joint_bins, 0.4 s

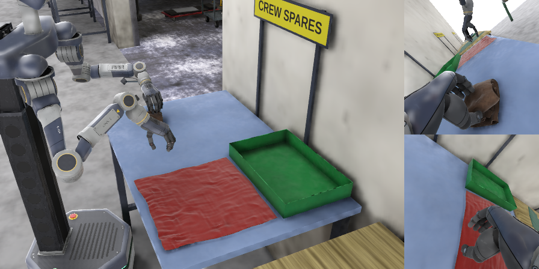R joints 56 52 -81 114 31 -85 42, 480 -178 916, 0 0 -100, 100 5 0, 40, tips 15 19 124, 21 74 125, 4 74 125, -12 75 122, -28 77 109. L joints 93 50 -92 89 107 -70 -81, 409 261 847, 15 -34 -93, -37 85 -37, 43, tips 16 -17 124, 21 -76 125, 4 -76 125, -13 -75 122, -27 -77 109. Torso joints 569. Base. Camera 604 -1459 1724, 2 86 -51, 100 -4 -2

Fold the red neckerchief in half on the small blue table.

128 128 128 128 128 128 128 109 128 128 128 128 129 128 128 129 128 128 128 128 128 128 128 132 135 131 141 124 131 145 111 128 128 128 128 128 128 128 128 128 128 128 128 128 128 128 128 128 128 128
